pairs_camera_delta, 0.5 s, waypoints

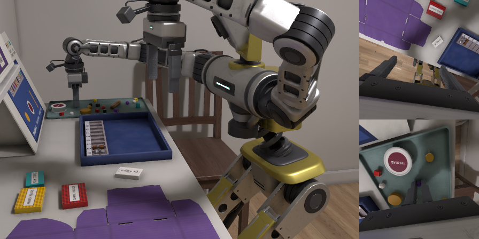R -381 -61 1478, -3 94 33, -23 -32 92, 13. L -36 -83 828, -2 94 33, -40 -31 86, 110. Base. Camera 456, 2 -94 -33

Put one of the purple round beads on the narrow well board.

R: position x=+20 y=-26 z=-60 rotation rx=-0.1 ry=+0.0 rz=+0.0 grip=-13 | base forward=+0 left=+0 turn_left=+0.0
